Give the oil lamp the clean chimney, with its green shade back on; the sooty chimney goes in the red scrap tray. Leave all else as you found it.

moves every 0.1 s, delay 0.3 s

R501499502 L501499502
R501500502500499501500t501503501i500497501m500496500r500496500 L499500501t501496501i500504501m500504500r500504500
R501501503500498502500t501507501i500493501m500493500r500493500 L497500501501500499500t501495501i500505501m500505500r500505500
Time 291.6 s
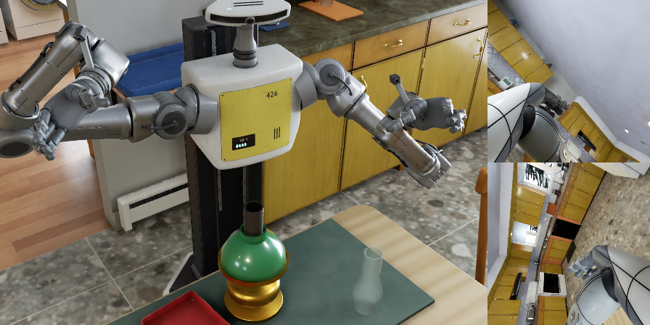C534 R430612453541483411421542455104t509490633i525612635m507613635r489613631e367661530 L588638497442485420423542548104t509510633i525388635m506387635r489387631e630728590

R502504503501496505500t502510500i500490500m500490500r500490500 L493501499503501498500t501494500i500505500m500505500r500505500
R504508504502493508500t502510500i500490499m500489500r500490500 L489502498505501496500t501496500i500504500m500505500r500505500
R506511505502491510500t501509499i500492499m500495500r500495500 L484503496507502495500t501497500i500503500m500504500r500504500
R506513505502490512500t500512501i500494501m500495500r500495500 L480504495509502494500t500488501i500506501m500505500
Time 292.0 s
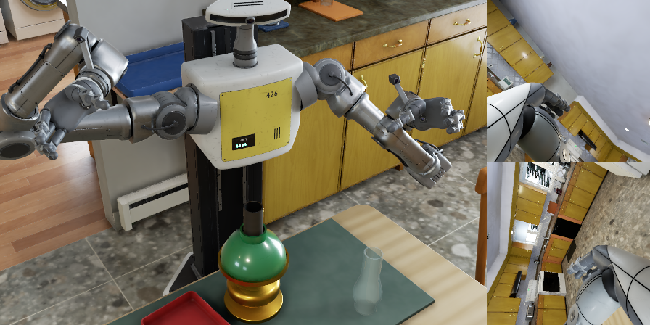C534 R430613453544484411421541454095t510495634i525606636m506607635r489608631e367662530 L587639497442487420424542549097t509505634i525392636m506392635r489391631e630727589

R506514505502489513500t500501500i500498500m500499500r500499500 L478504494510502493500t500499500i500501500m500501500e514469493
R507514505503488513500t500501500i500499500r500497500 L477505494511503492500t500495500i500502500m500502500e513466491
R507514505503488513500t500514499i500491500m500496500r500498500 L476505494511503492500t499505499i500498499m500499500e509467488
R507514505503488513500t500499500i501500500m500498500 L476505493511503492500
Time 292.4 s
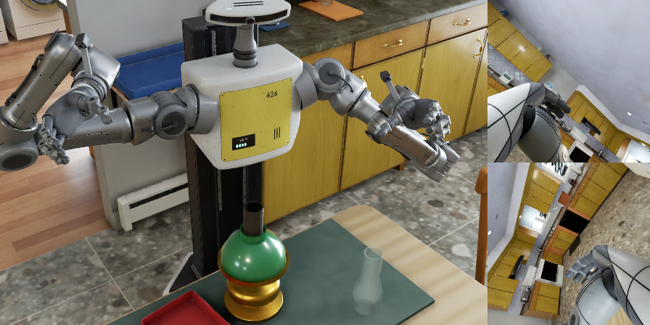C534 R433618454555494417422531446075t511506634i525597635m506599635r489600631e366670530 L580641495439498421427542554087t510500634i525397636m506396635r489395631e634720587

R507514505503488513500i500502500m500498500 L476505493511503492500
R507514505503489513500 L476506493511503492500
R508514505503489513500 L476505493511502491500
R508513505503488513500 L476505494511502492500
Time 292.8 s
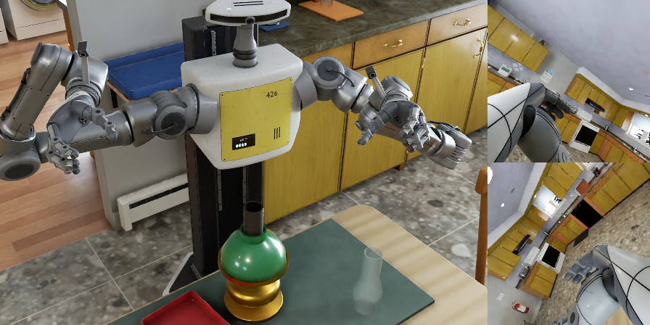C534 R437626457570511430429517432066t512512634i525593636m506596635r489597631e365677531 L568644491437520425436540565088t510500634i525397635m506397635r489395631e638706582

R508513504503488513500 L476505494511503492500e496468482
R508514504503489513500 L476505493511503492500e493466481
R508514505502489513500 L476505493511502492500
R508513505502488513500 L475505493511503492500
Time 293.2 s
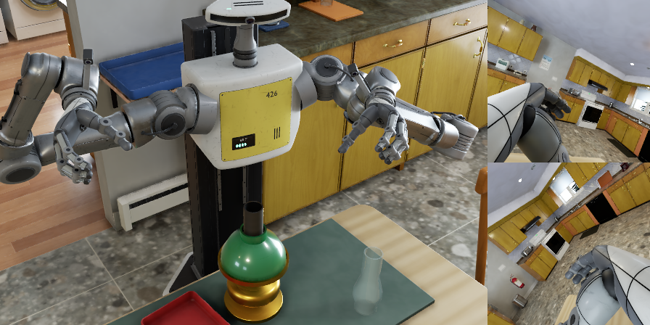C534 R440632458576527441437508422073t511506634i525596636m506596635r489597631e364680532 L559648487438537431442536573089t510501634i525396635m506396635r489395631e637693573

R509513505503488513500 L475505493511503492500
R509513504503489512500 L475505493511502492500
R509514505503489512500 L476505492510502492500
R509514505503488513500 L475505492510503492500
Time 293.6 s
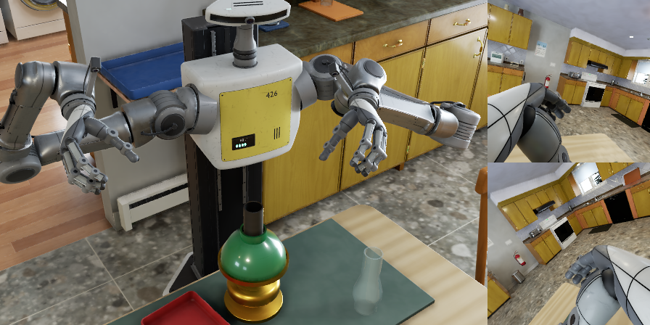C534 R444641460578547458453500412073t511506634i525596636m506596635r489597631e364681533 L546652483441558443450529582089t510501634i525396635m506396635r489395631e633680565

R509513504503488513500 L475505492511503493500e479475481
R510514504503489513500 L475506492511503493500
R510514505503489513500 L475505493510503492500
R509514505503489513500 L475506492510502492500
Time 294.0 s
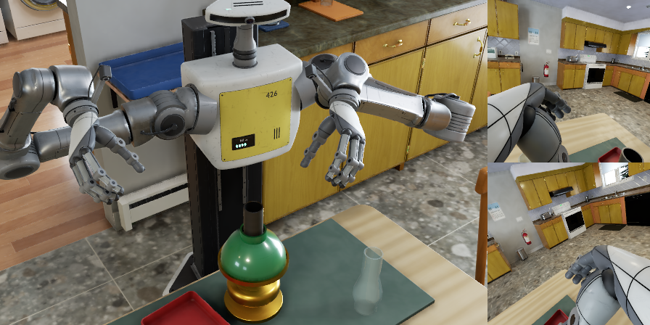C534 R447648462573563474469496405073t511506634i525596636m506596635r489597631e364678533 L535655480447573456456521588089t510501634i525396635m506396635r489395631e625669555

R509514505503488513500 L475505492510502492500
R510514505503488513500 L476506493510502493500
R510512504502490512500 L479505494509502494500
R509511504502491510500 L483504495507502495500
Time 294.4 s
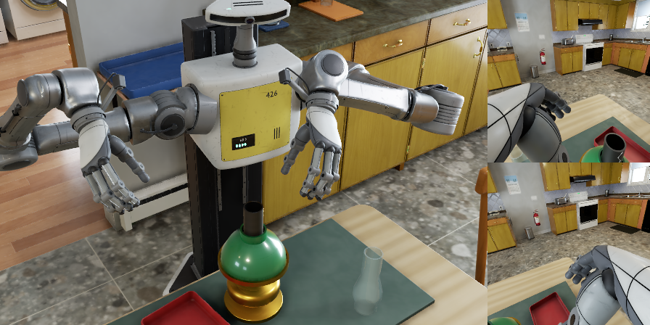C534 R451655464562578489487496401073t511506634i525596636m506596635r489597631e365672532 L524659476454584472462510592089t510501634i525396635m506396635r489395631e614659547

R507509504502493508500 L488502497505501496500
R504505503501495505500 L493500499503501497500
R502502503500497502500 L497500500
R501500502500499501500 L499499501
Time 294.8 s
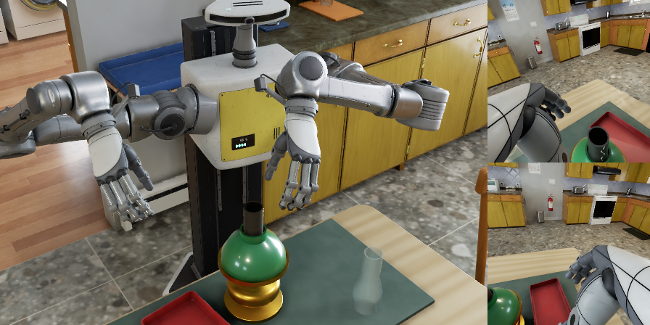C534 R454662466549587501503499400073t511506634i525596636m506596635r489597631e366664531 L516662473461591484465501594089t510501634i525396635m506396635r489395631e602653541

hold
R501498502
hold
hold
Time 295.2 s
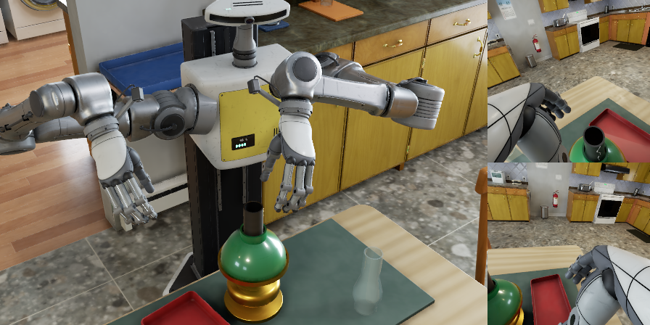C534 R455663466545589503506500400073t511506634i525596636m506596635r489597631e366662531 L514662473463592487466500594089t510501634i525396635m506396635r489395631e599651540

hold
R501498503 L501498503
hold
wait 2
L500500501t500499500i500501500
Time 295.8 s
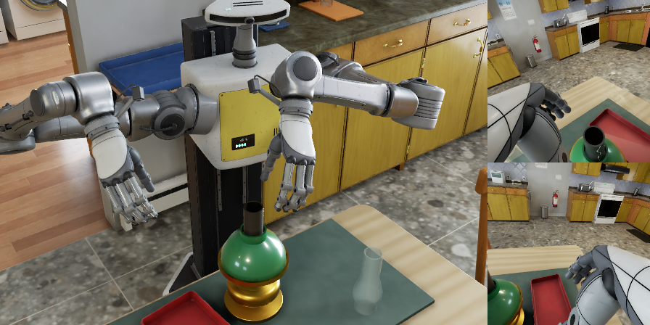C534 R455663467545589503506500400073t511506634i525596636m506596635r489597631e366661531 L514662473463592486466500594089t510501634i525396635m506396635r489395631e599651540

L499503501t501496500i500504500m500504500r500504500
L497508500t501495500i500506500m500505500r500505500
L494517499t501495500i500506500m500505500r500505500
L491525498t501495500i500506500m500505500r500505500e494511495
L489530497t501495500i500506500m500505500r500505500
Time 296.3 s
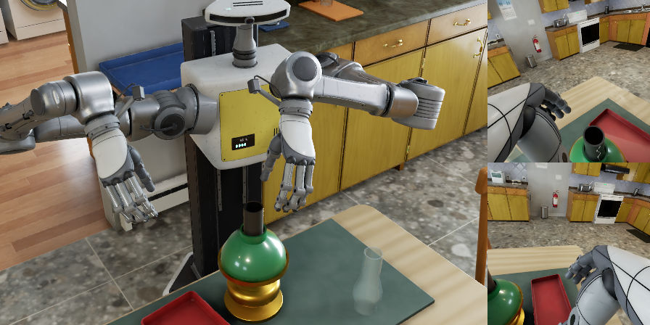C534 R455663467545589503506500400073t511506634i525596636m506596635r489597631e366661531 L514662473463592486466500594088t510501634i525397635m506396635r489396631e599651540

L488532497t501495500i500506500m500505500r500505500
L489528497t501495500i500506500m500505500r500505500
L491521498t501495500i500505500m500505500r500505500
L494515500t501495500i500505500m500505500r500505500
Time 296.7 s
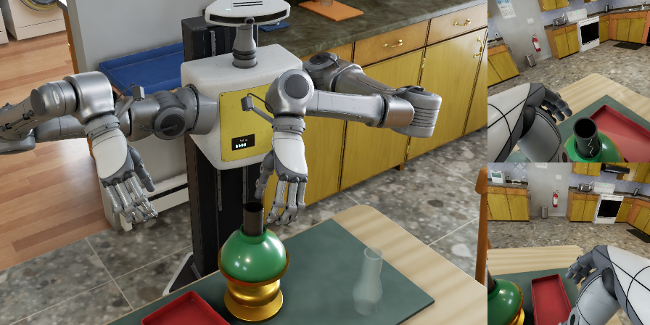C534 R455663467545589503506500400073t511506634i525596636m506596635r489597631e366661531 L511671472463592486466500594074t511494634i525405635m506403635r489402631e598656538

L496510500t501495500i500505500m500505500r500505500
L498505501t501496500i500505500m500505500r500505500
Lt501496500i500505500m500505500r500505500
Lt501496500i500505500m500505500r500505500
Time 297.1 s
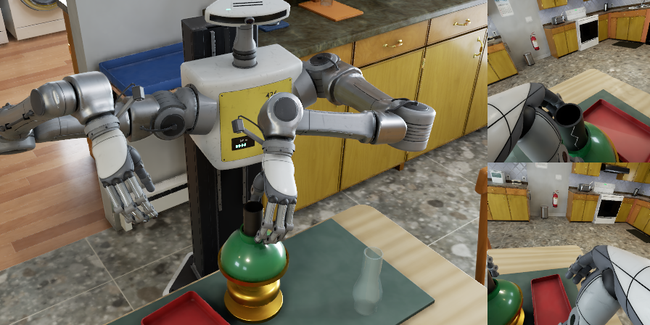C534 R455663467545589503506500400073t511506634i525596636m506596635r489597631e366661531 L506682470463592486466500594061t512488634i525412635m506410635r489409631e595663536

Li500499500m500505500r500505500
Lt500501500m500505500r500505500
Lt500493499i500505499m500502499r500506500
Lt502475495i499515497m500507498r500504500
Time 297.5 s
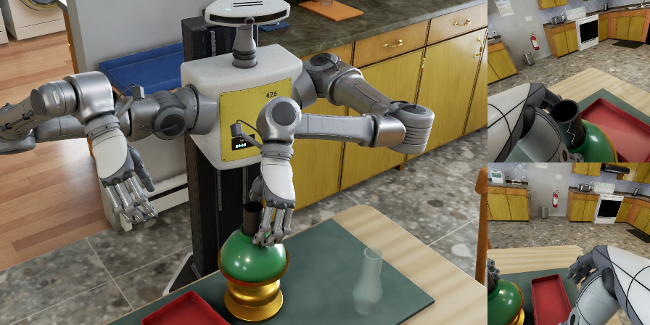C534 R455663467545589503506500400073t511506634i525596636m506596635r489597631e366661531 L505685470463592486466500594050t513483634i525417635m506417635r489416631e595664536

Lt504459488i498524495m500511497
Lt505455484i498526493m500514496
Lt505455484i498528493m500516496
L501498501t505456484m500517495r500502500
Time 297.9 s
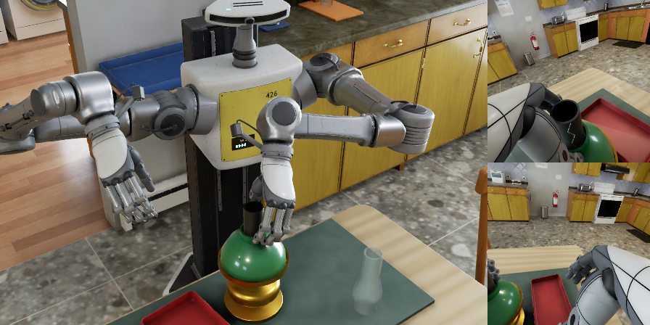C534 R455663467545589503506500400073t511506634i525596636m506596635r489597631e366661531 L505685470463592486466500594047t513481634i525418635m506418635r489423631e595664536

L501493501t505456484i497529492
L501485501t505456484
L500472502t505456483
L501462502t505456483m499516495
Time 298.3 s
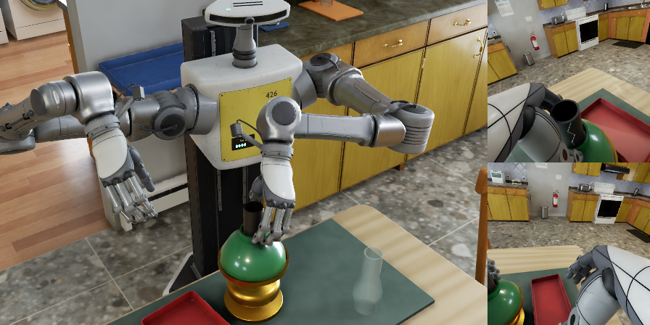C534 R455663467545589503506500400073t511506634i525596636m506596635r489597631e366661531 L506685470463592487466500594045t514479634i526418635m507418635r489424631e595664536

L501456502t505456483
L501454502t505456484e492470503
L501450502t505456484e490467504
L503447503t505456484e490468505
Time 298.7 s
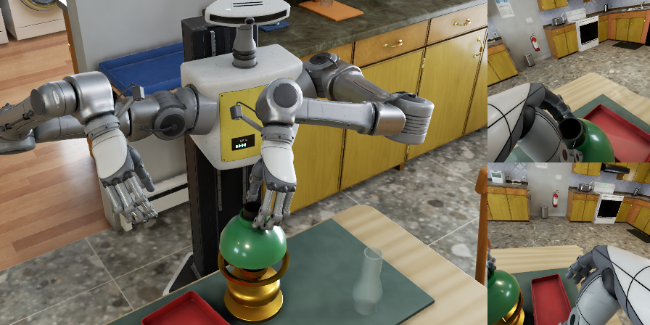C534 R455663467545589503506500400073t511506634i525596636m506596635r489597631e366661531 L506672470463592487466500594045t514479634i525418635m506418635r489425631e593658536

L512448509t505456483e499472508
L523456516499502500500t505456483e512478512
L535473523500504499500t505456483
L543489528500505499500t505456483
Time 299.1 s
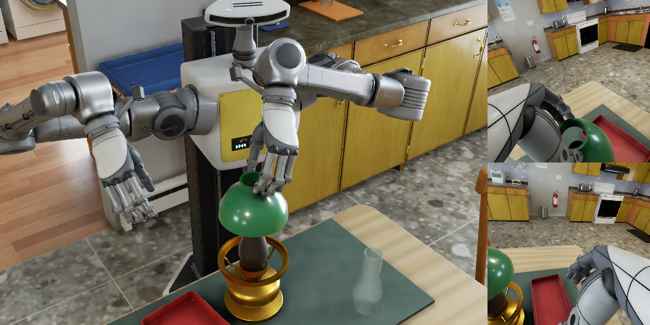C534 R455663467545589503506500400073t511506634i525596636m506596635r489597631e367661531 L506654470463592487466500594045t514479634i525418635m506418635r489425631e590644538

L547498530500505499500t505456484
L547502530500505499500t504456484
L545507530501505499500t504456484
L544513529501505499500t504456483
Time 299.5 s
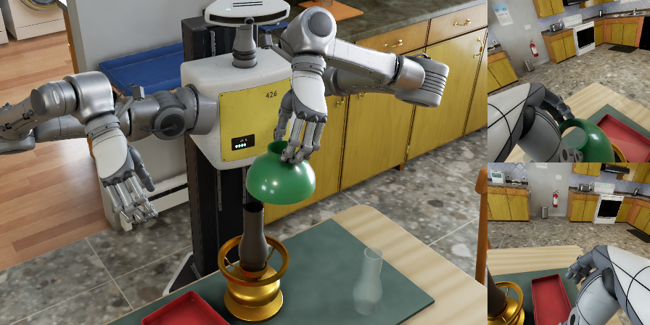C534 R455663467545589503506500400073t511506634i525596636m506596635r489597631e367661531 L522642480463592488471501596045t514479634i525418635m506418635r489425631e601639544

L540523526501504499500t504456483
L535533523501504500500t504456483
L527542518501503500500t504456484
L520548513501502499500t504456484
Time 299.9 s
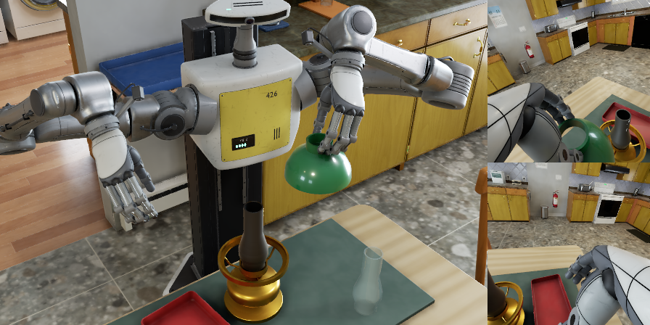C534 R455663467545589503506500400073t511506634i525596636m506596635r489597631e366662531 L541647492464593491478501597045t514479634i525418635m506418635r489425631e620646555

L512551509t504456483
L506552506t504456483
L503553503t504456483
L501553502500501500500t504456484
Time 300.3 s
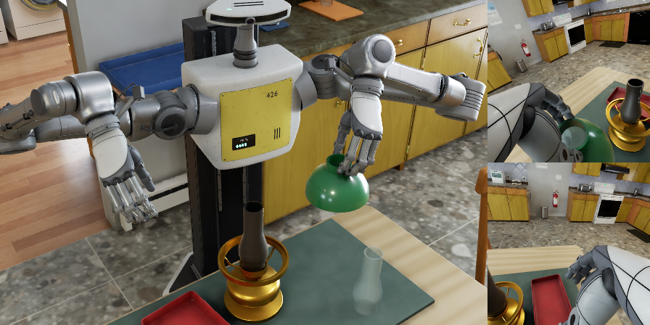C534 R455663467545589503506500400073t511506634i525596636m506596635r489597631e366662531 L552666499464593492481501598045t514479634i525418635m506418635r489425631e633661565

L501553502t504456484
L501552502t504456484
L500547502t504456483
L500541501t504456483
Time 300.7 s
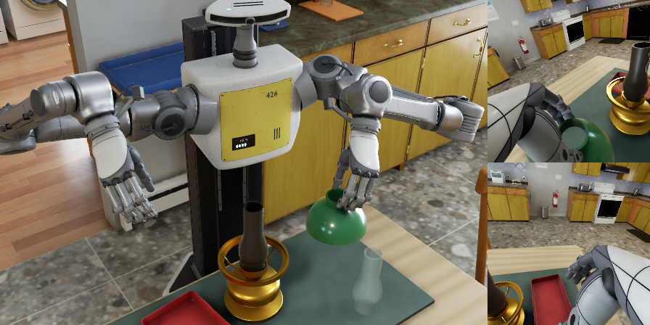C534 R455663467545589503506500400073t511506634i525596636m506596635r489597631e366662531 L552690500464593493482501598045t514479634i525418635m506418635r489425631e637678570

L500529501t504456484e500520507
L500519502t504456484
L501512502t504456484
L501508501t504456483
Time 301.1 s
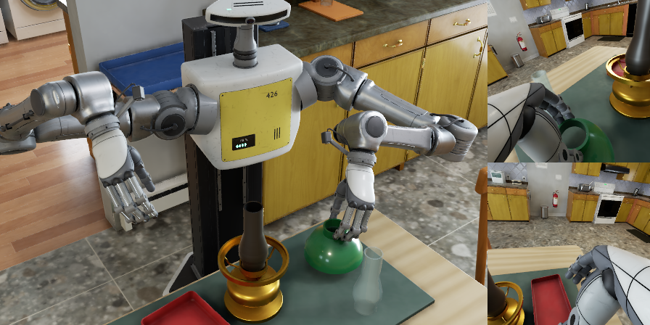C534 R455663467545589503506500400073t511506634i525596636m506596635r489597631e366662531 L553708500464593493482501598045t514479634i525418635m506418635r489425631e637694574

L501504501t504456483
Lt504456484
Lt504456484
Lt504456484
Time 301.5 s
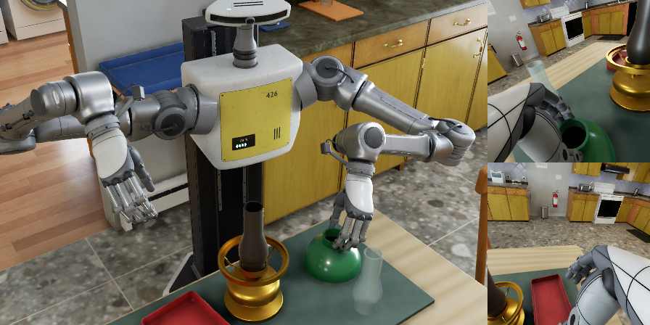C534 R455663467545589503506500400073t511506634i525596636m506596635r489597631e366662531 L553715500464593493482501598045t514479634i525418635m506418635r489425631e637699575

L500501501t502466490i498522495m500512497
R502498501 L500500501t500488498i499508499m500504499
R504498502 Lt500501500i500499500m500499500
R507498502 Lr500499500
R510498502500501501500 L500499502i500499500m500499500r500498500
R515497503 Lt500500499
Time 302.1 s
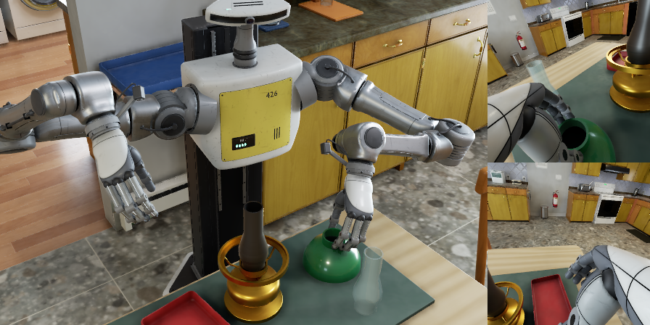C534 R455663467545589503506500400073t511506634i525596636m506596635r489597631e367661531 L552715500464593493482500598047t514480634i525417636m506418636r489425631e637699575

R518496503500500501500 L501498501t500502500i500498500m500497500r500496500
R521497503499500501500 L501493501t499506500i500494500m500493500r500491500
R524497503499501502500 L500485501t498509500i499490500m500491500r500487500
R526496504 L499472501500500501500t498509500i499489500m500490500r500487500
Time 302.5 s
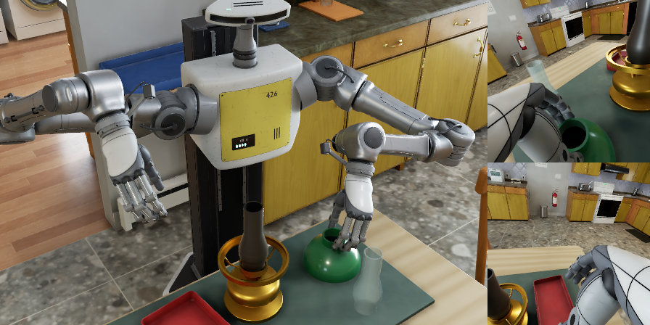C534 R461662467544590503505501400073t511506634i525596636m506596635r489597631e368655531 L552715500464593493482500598050t513482633i526415636m506416636r489423631e637699575

R527495504500500501500 L497462499499501503500t499509500i500490500m500490500r500488500
R527495504500500501500 L489459491498502506500t499509500i500490500m500490500r500489500
R527495503499501502500 L480461484497503510500t498509500i500490500m500490500r500489500
R527496502e526466500 L473471479496505514500t498510500m500489499r500489500
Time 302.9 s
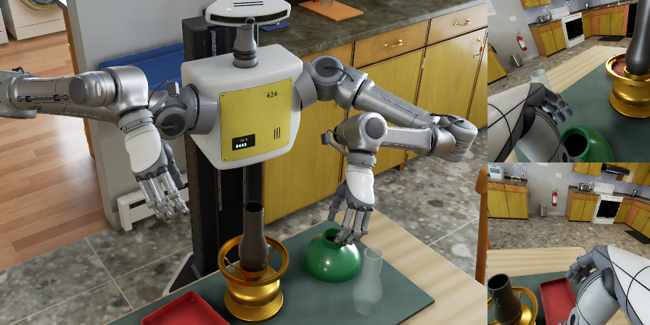C534 R471661468542591502505500400073t511506634i525596636m506596635r489597631e373640533 L552707500463593493482500598071t512491634i525404636m506405636r489408631e637694574

R527496503500501501500e526471498 L471482476495506517500t498510500i500494500m500490500r500490500
R527496503500501501500 L469490475495505518500i500495499r500492500
R526496504500500501500 L468493475495505518500t499503499
R522496504500500501500 L469494476495505517500t500501500m500501500
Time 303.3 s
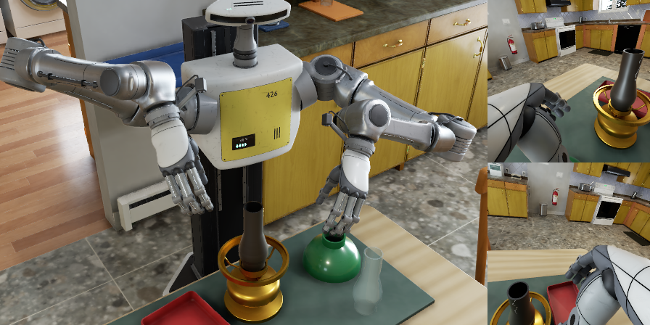C534 R481660469539592501504500400073t511506634i525596636m506596635r489597631e383623534 L544693493451587492487502599093t510502634i525393636m506393636r489396632e633690567

R518496503499500501500 L469493476494505517500
R515497502499500501500 L471494477495505516500i500501500
R512498503 L475496480495504514500
R508498503 L482497486496502511500
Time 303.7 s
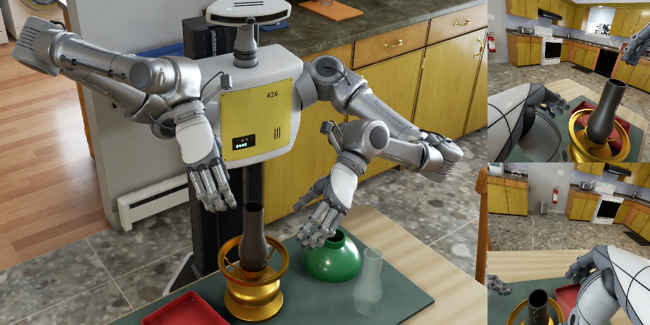C534 R493659469537593502503500400073t511506634i525596636m506596635r489597631e394612534 L527688480428569492496507600104t509509633i525388635m506388636r489388632e624700559

R505498502 L489498493498501507500
R503498502500501500500 L495499498
hold
hold
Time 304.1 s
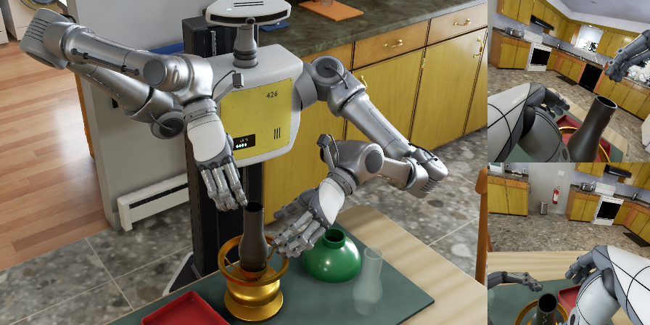C534 R497658470536593501503500400073t511506634i525596636m506596635r489597631e399608534 L517686472416554493500512599104t509509633i525389635m506388636r489388632e614709555

hold
R501503501i500499500m500498500r500498500 L496500501500502500500
R502507501t501504500i500496500m500495500r500495500 L491502500500504500500e498496496
R505514501m500495500r500495500 L483506498500508500500e494494493
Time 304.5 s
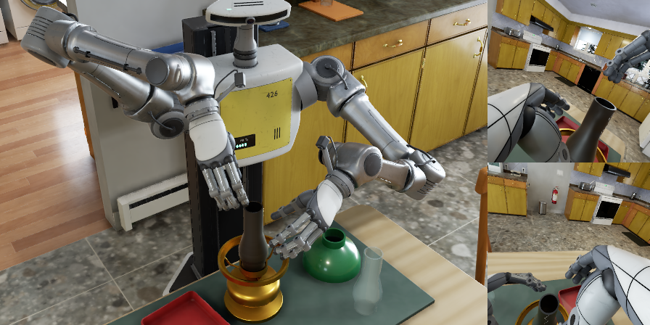C534 R498658470536593501502500400073t511506634i525596636m506596635r489597631e400607534 L516686471415553493500512599104t509509633i525389635m506388636r489388632e613710554

R508520501i500496500m500495500r500495500 L476510498500511500500e489495490
R509524501t501504500i500496500m500495500r500495500e509502488 L475514498500511500500e487497489
R509526501i500496500m500495500r500495500e508506485 L478516498500510500500
R509523501t501504500i500496500m500495500r500495500e509505486 L487515499
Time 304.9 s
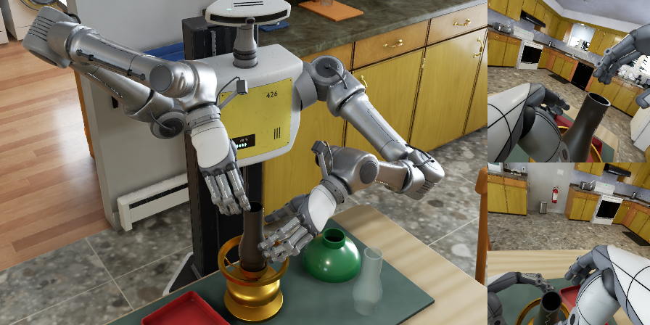C534 R499663470536593501502500400066t512509634i525592636m506591635r489592631e402607533 L511688471415553501509512599104t509509633i525389635m506388636r489388632e611709552

R508518502t501504500i500495500m500495500r500495500e508504487 L496515501
R506512503t501504500i500495500m500495500r500495500e506503491 L501512502500500500500
R504507502t501504500i500495500m500495500r500495500 L501509502
R502503501t501504500i500495500m500495500r500495500 L500508502
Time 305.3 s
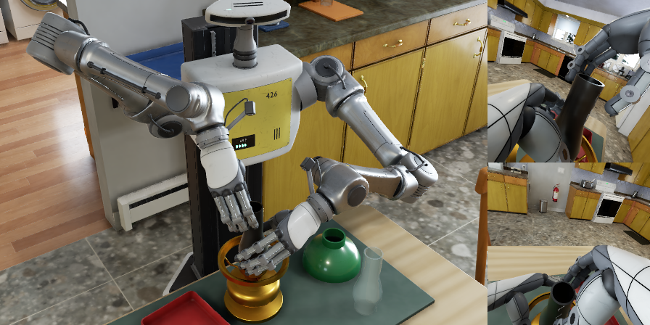C534 R503674469536593501502500400056t512513634i525587636m506585635r489586631e405608528 L503695470416553511520512597104t509509633i525389635m506388636r489388632e606708549

Rt501504500i500494500m500495500r500495500 L500507501
Rt501504500i500494500m500495500r500495500
Rt501504500i500494500m500499500r500495500
R500500501t501504500i500494500r500495500 L500504502t500503499
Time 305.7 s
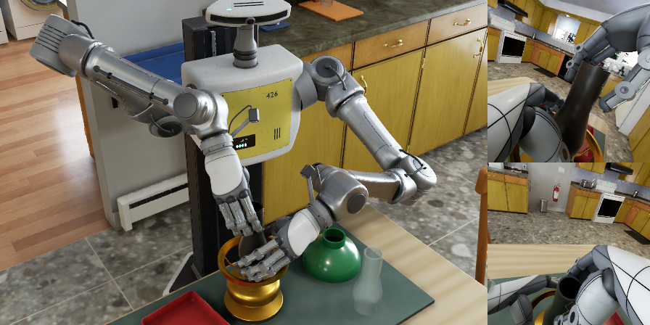C534 R504677469536593501502500400045t513518634i525581636m506579635r489580631e407608526 L503699470416553511520511597103t509508634i525389635m506388636r489388632e606711550

Rt501504500i500497500r500495500 Lr499501500
Rt501504500i500500499r500495500 Lt499506498
Rt501504500r500495500 Lt499508498r499502500
Rt501504500r500495500 Lt499510497
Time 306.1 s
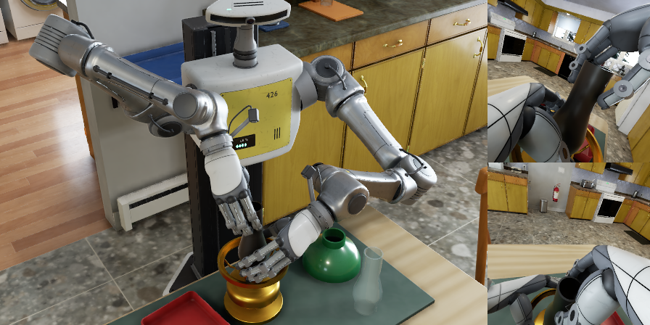C534 R504677469536593501502500400037t514522634i525575636m506577635r489574631e407608526 L503699470416553512520510597100t509505634i525389635m506388636r490387631e606711550

Rt500508498i499494499m500497499r500501500 Lt498512497
Rt502524493i498483496m500491497 Lt498514496r500499500
Rt504538484i498475492m500486495 Lt498516495
Rt505542481i497474491m500485495 Lt498517494
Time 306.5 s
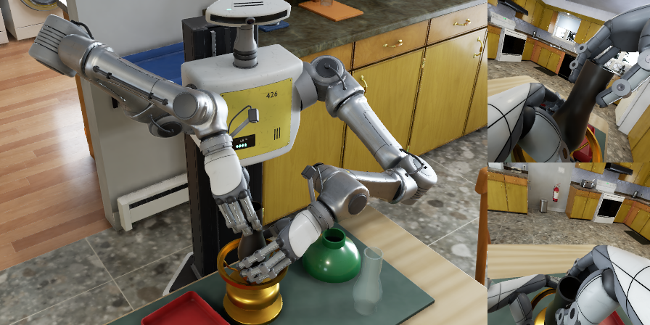C534 R504677469536593501502500400034t515526634i525576635m506578636r489567631e407608526 L503699470416553512520510597097t510501635i525389635m506388636r489389631e606711550

R501499502t505542482i497474491 Lt498519494
R501496502t504541482r500499500 Lt497519494
R500493502t504541482
R500489502t504541481
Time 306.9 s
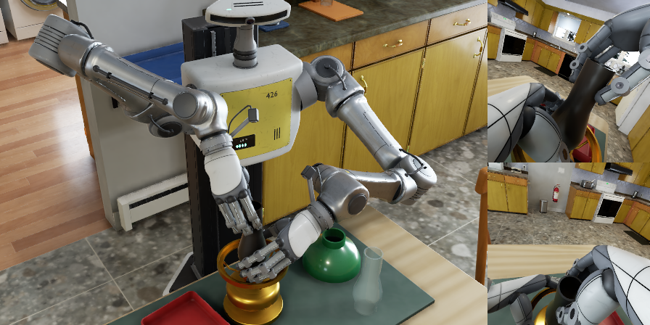C534 R504677469536593501502500400030t515529633i526574635m507577635r489570631e407608526 L503699470416553512520510597096t510501634i525389635m506388636r489388631e606711550

R501484502t504541481m500484495 Lt498517495
R501478502t504540482 Lt498516495r497497500
R500469502t504540482 Lt498515495r496497500
R500460502t504540482 Lr496497499
